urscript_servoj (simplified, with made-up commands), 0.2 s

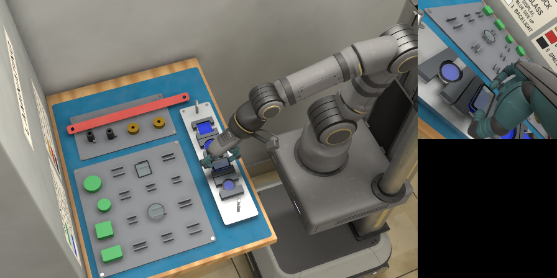R joints 7 -32 8 139 7 35 -4, 366 24 850, 0 0 -100, 100 1 0, 24, tips 13 14 90, 13 65 91, 6 37 55. Torso joints 338. Base. Camera 614 655 1980, -18 -52 -83, -94 33 0
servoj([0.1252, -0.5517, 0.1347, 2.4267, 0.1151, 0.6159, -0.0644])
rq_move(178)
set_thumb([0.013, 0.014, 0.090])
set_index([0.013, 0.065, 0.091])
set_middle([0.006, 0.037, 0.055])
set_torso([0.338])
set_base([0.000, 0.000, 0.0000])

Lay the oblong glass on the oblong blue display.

servoj([0.1196, -0.5465, 0.1298, 2.4439, 0.1183, 0.5943, -0.0737])
rq_move(226)
set_thumb([0.013, 0.017, 0.089])
set_index([0.013, 0.061, 0.090])
set_middle([0.006, 0.037, 0.054])
set_base([0.000, 0.000, 0.0002])
